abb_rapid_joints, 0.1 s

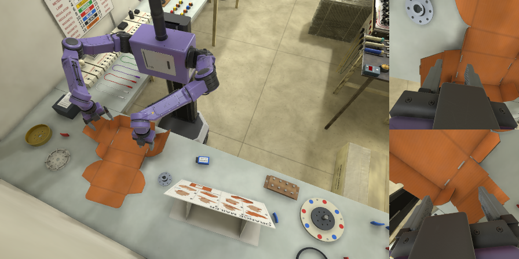R joints 115 34 67 85 -33 -100 22, 549 -151 148, -4 8 -100, 80 -59 -8, 94. L joints 119 26 59 76 -33 -90 73, 598 137 156, 7 -7 -99, 9 -99 8, 47. Torso joints 713. Base. Camera 967 559 1105, -48 -21 -85, -35 94 -3
T_ROB_R: MoveAbsJ [115.4,34.3,67.2,85.1,-32.8,-99.8,22.0], vmax, fine, tool0;
T_ROB_R: g_MoveTo 94.0;
T_ROB_L: MoveAbsJ [119.0,25.8,59.5,75.8,-33.1,-90.5,72.8], vmax, fine, tool0;
T_ROB_L: g_MoveTo 46.6;
Set_torso [713.5];
Set_base [0.0,0.0,0.0];

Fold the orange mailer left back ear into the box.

T_ROB_R: MoveAbsJ [111.1,28.9,71.4,85.1,-37.1,-100.3,7.7], vmax, fine, tool0;
T_ROB_L: MoveAbsJ [115.3,18.0,59.5,64.5,-34.4,-91.1,71.1], vmax, fine, tool0;
